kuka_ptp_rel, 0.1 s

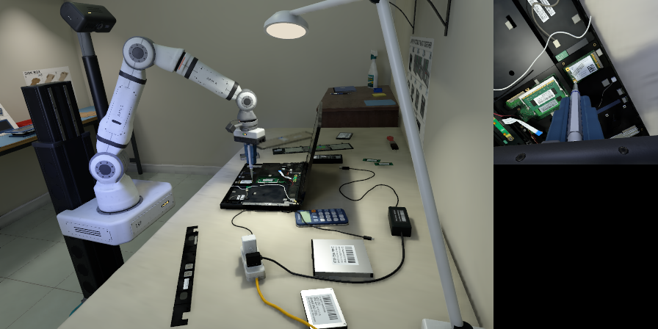R joints -29 21 104 0 54 135, 501 242 95, 0 0 -100, -96 28 0, 11. Torso joints 325. Base. Camera 962 -798 505, -39 85 -35, 92 39 -9

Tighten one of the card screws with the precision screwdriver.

PTP_REL {A1 0.21, A2 0.04, A3 -0.07, A4 -0.03, A5 0.07, A6 10.61}
GRIP(0.3)
